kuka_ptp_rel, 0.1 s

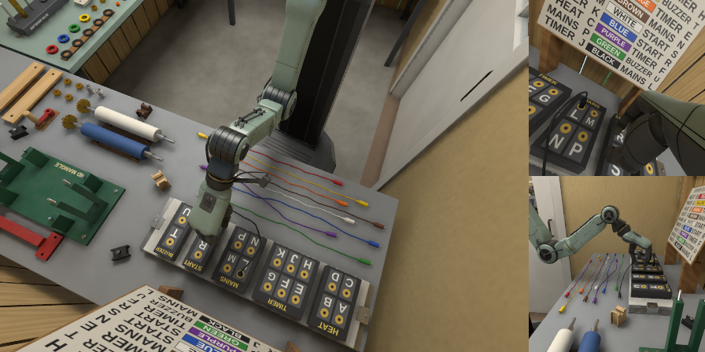R joints -5 22 105 0 -86 6, 699 78 117, 7 7 -100, 100 1 7, 12, tips 20 35 148, 21 78 150, 8 52 89, -14 48 79. Torso joints 606. Base. Camera 789 249 852, -36 -19 -91, -50 86 2

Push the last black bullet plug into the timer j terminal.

PTP_REL {A1 -0.58, A2 -1.11, A3 1.74, A4 -2.56, A5 -0.23, A6 -2.85}
GRIP(11.1)
